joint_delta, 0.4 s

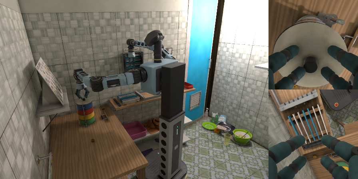R joints 118 19 -85 91 -63 103 113, 404 -19 450, -1 0 -100, -80 60 1, 22, tips 19 -19 131, 19 19 131, -19 19 131, -19 -19 131. L joints 77 67 -70 74 83 -96 94, 505 481 247, 0 -1 -100, -3 -100 1, 40, tips 19 28 131, 19 -28 131, -19 -20 130, -19 20 131. Torso joints 754. Base. Camera -806 987 817, 71 -60 -37, -66 -75 -5

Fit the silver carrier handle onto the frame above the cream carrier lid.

R500500500499500500499501t500499500i500500500m500499500r500500500 L472589520783548488656501t500499500i500499500m500493500r500507500 B500500500
